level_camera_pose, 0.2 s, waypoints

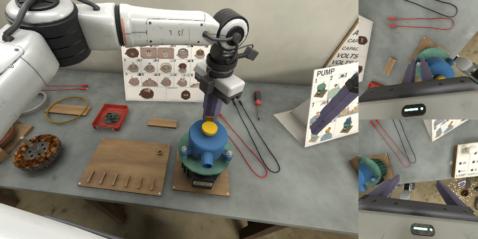R 374 282 205, 0 100 0, 93 0 -37, 128. L 96 376 346, 0 100 0, 53 0 -85, 18. Base. Head 15 48. Camera 560, 0 74 67, 100 0 0
R594570301500600500593500463128 L524594337500600500553500415018 B500500500 E500500

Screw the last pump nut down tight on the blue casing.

L523594337500600500585500447018 E501500
